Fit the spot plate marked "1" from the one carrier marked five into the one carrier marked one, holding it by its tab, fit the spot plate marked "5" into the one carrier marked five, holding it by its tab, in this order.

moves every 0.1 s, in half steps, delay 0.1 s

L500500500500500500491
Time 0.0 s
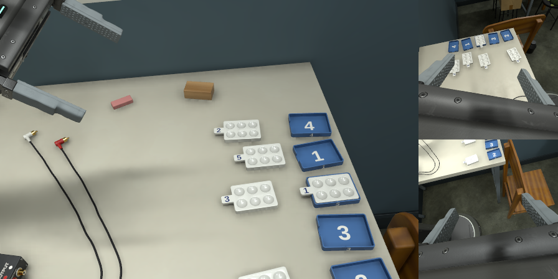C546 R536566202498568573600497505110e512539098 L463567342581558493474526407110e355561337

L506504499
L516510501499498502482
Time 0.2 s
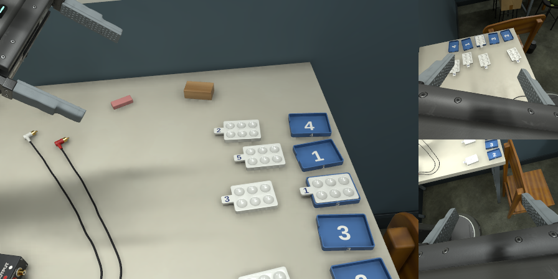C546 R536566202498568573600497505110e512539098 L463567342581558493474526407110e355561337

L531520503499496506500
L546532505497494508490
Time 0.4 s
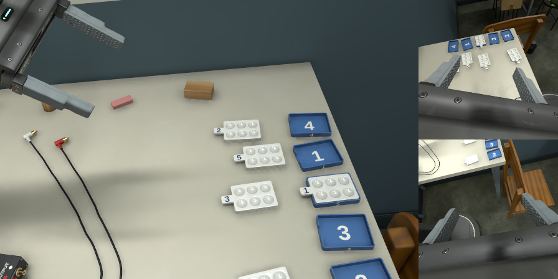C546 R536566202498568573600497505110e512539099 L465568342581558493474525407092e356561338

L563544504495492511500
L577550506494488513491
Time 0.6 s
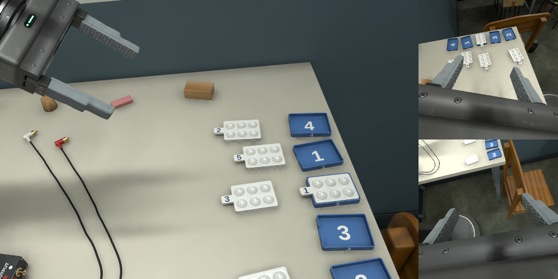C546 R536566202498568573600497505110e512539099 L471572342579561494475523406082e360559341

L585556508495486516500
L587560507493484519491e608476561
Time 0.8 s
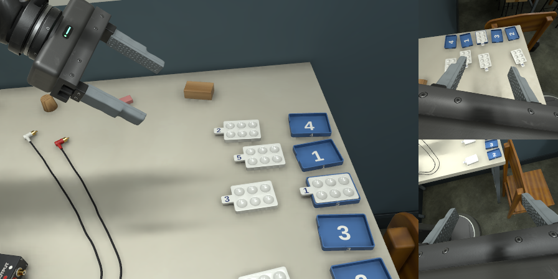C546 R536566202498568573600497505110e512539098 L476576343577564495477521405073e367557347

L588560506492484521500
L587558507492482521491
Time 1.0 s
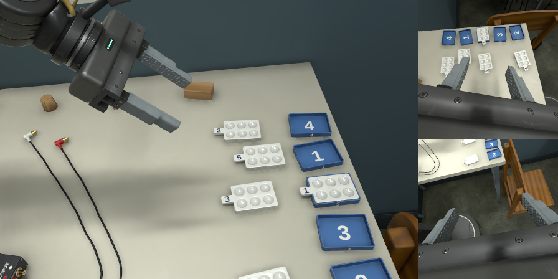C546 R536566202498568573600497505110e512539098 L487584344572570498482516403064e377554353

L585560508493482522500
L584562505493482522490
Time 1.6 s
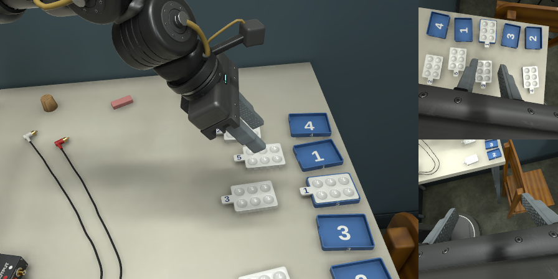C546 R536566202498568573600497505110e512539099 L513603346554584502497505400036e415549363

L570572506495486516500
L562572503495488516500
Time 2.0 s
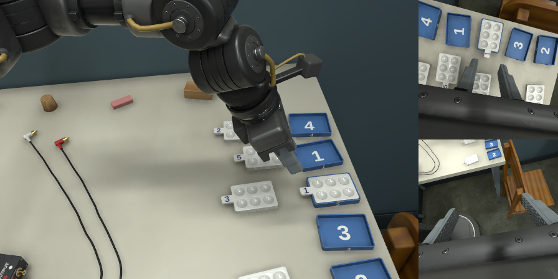C546 R536566202498568573600497505110e512539099 L527618347544590503506500400036e436552361

L527546503501496503500
L518532502
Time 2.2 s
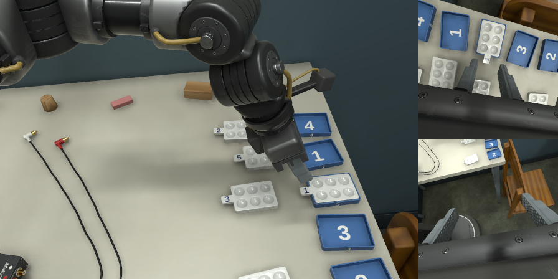C546 R536566202498568573600497505110e512539099 L530624347542591503508500400036e442554360

L509520501
hold
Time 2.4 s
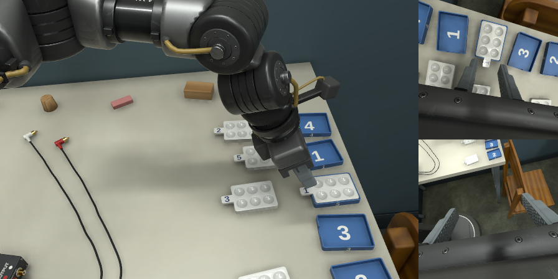C546 R536566202498568573600497505110e512539099 L532627347541591504509500400036e445554359

hold
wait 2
L500502500
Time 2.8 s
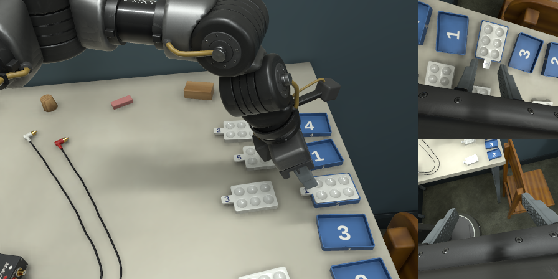C546 R536566202498568573600497505110e512539099 L532627348542591504509500400036e445555359

L500510500
L501522498
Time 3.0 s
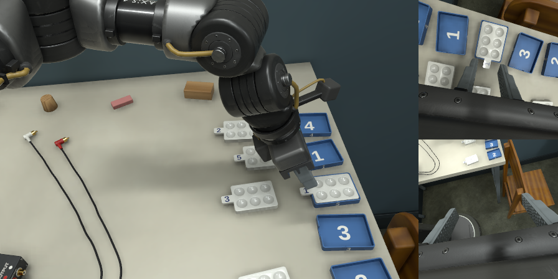C546 R536566202498568573600497505110e512539098 L532628348542591504509500400036e445555359

L501534498
L503540499
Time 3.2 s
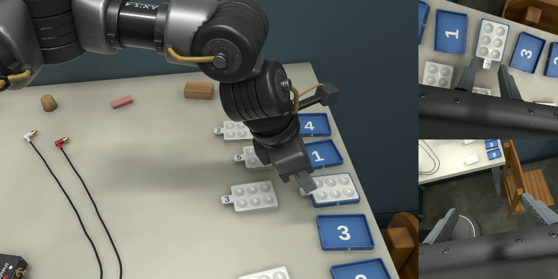C546 R536566202498568573600497505110e512539098 L532630347542591504509500400036e445555359

L503540499497500501500
L500534500
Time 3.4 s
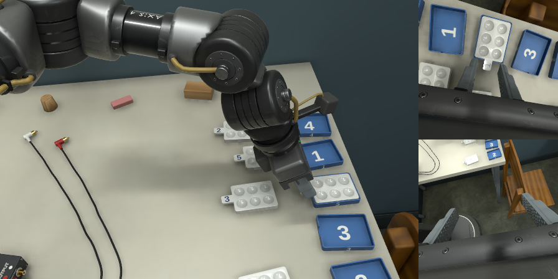C546 R536566202498568573600497505110e512539098 L533635347542591504509500400036e446557359

L498524499
L498516499
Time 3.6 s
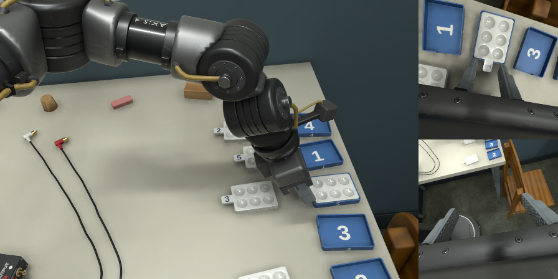C546 R536566202498568573600497505110e512539098 L533638347541591503509499400036e446558359

hold
hold
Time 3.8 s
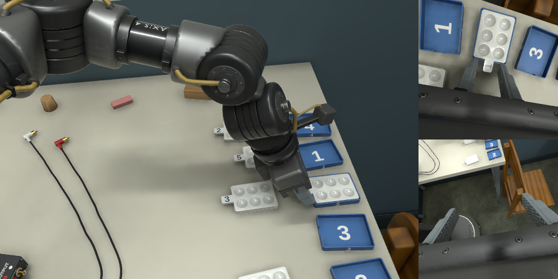C546 R536566202498568573600497505110e512539099 L533639347541591503509499400036e446559359

hold
L500500500500500500464
hold
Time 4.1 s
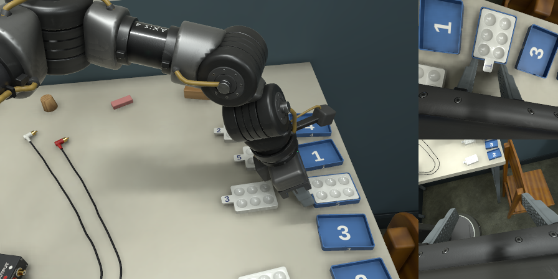C546 R536566202498568573600497505110e512539099 L532640347541591503509499400036e446559359

hold
L500498500
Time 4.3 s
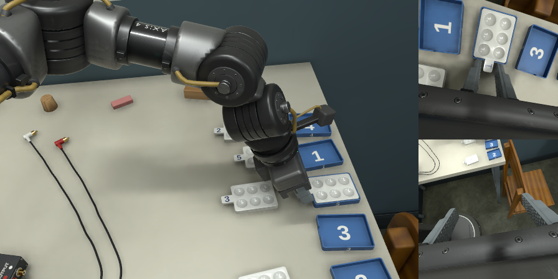C546 R536566202498568573600497505110e512539099 L532640347541591503509499400017e446559359

hold
hold
hold
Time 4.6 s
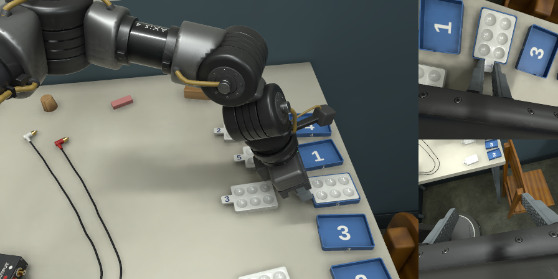C546 R536566202498568573600497505110e512539099 L532640347541591503509499400014e446559359

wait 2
L500494500
L500488500
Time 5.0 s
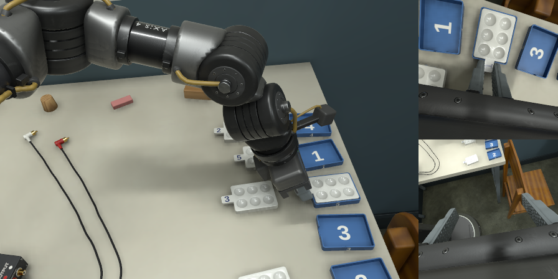C546 R536566202498568573600497505110e512539099 L532640347541591503509499400014e446559359

L500478500
L499470502
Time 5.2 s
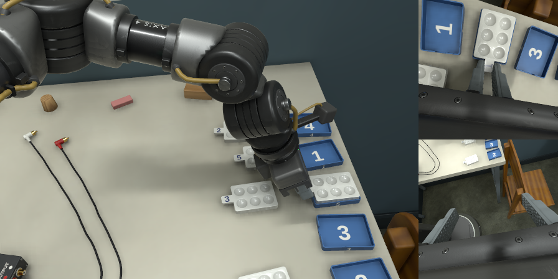C546 R536566202498568573600497505110e512539099 L533638347541591503509499400014e446558359

L497460512501498498500
L496458526500496500500
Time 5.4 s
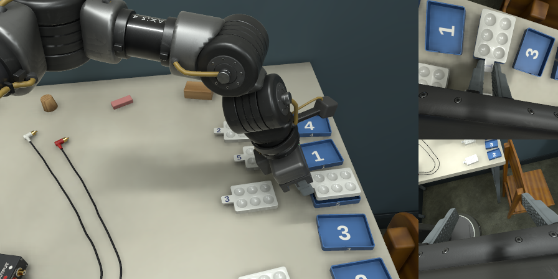C546 R536566202498568573600497505110e512539099 L532635348541591503509499400014e446558359

L494466548500494500500
L495478565500492500500
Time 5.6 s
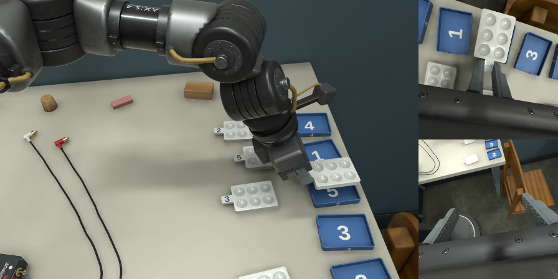C546 R536566202498568573600497505110e512539099 L532631351541591504510499401014e445556359

L493494568500492500500
L492506561500492500500
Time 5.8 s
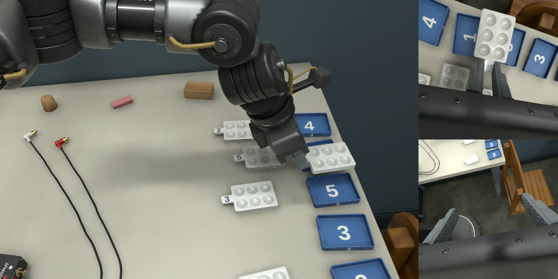C546 R536566202498568573600497505110e512539099 L531629358541591505513499401014e443555360

L495518546
L495524530501496498500
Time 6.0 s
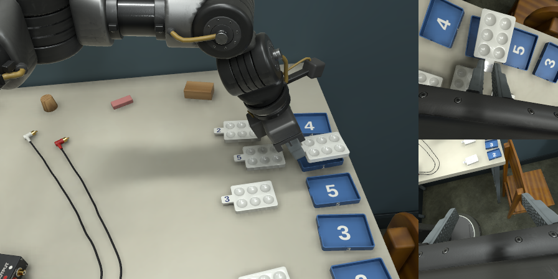C546 R536566202498568573600497505110e512539098 L531630364541591506516499401014e442555360

L499522513
L499518506
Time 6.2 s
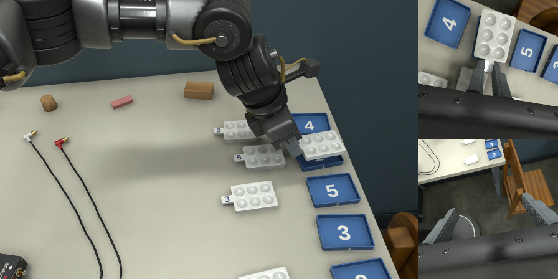C546 R536566202498568573600497505110e512539098 L530633367541591506517499401014e442556360

hold
hold
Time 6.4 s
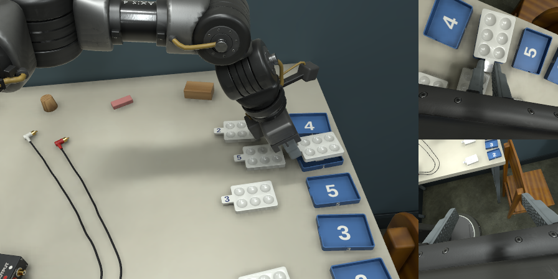C546 R536566202498568573600497505110e512539098 L530635367541591506517499401014e442557360

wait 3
L500502500
L500506500
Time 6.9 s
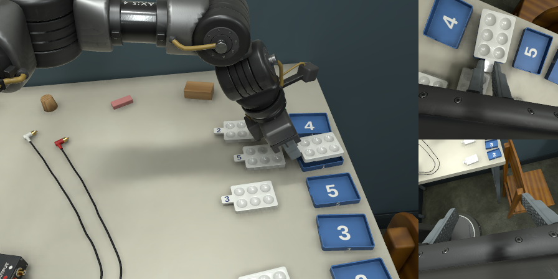C546 R536566202498568573600497505110e512539099 L530635367541591506517499401014e442557360

L500508500
L499508497
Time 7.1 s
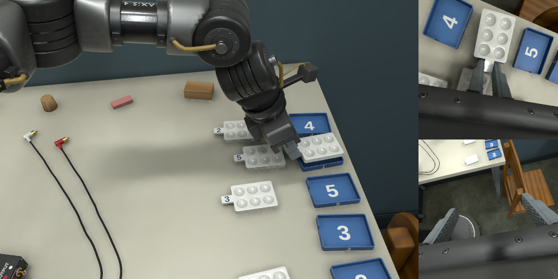C546 R536566202498568573600497505110e512539099 L530635367541591506517499401014e442557360

L499510497
L498510499
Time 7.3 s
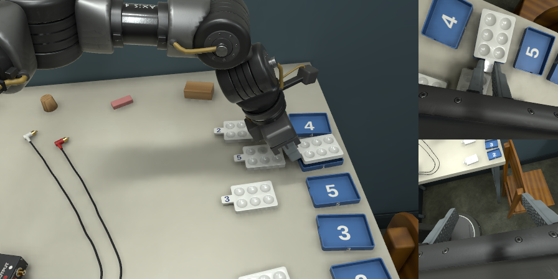C546 R536566202498568573600497505110e512539099 L530636367541591506517499401014e442557360

L500508500
L500508500500500500500
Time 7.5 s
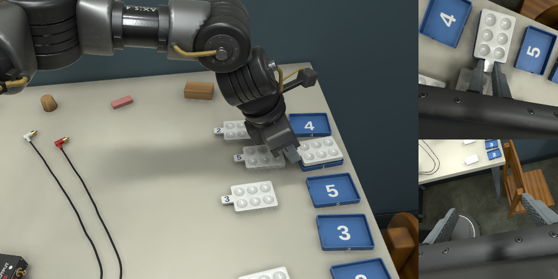C546 R536566202498568573600497505110e512539099 L530637367541591506517499401014e442558360

L500508500
L500510500
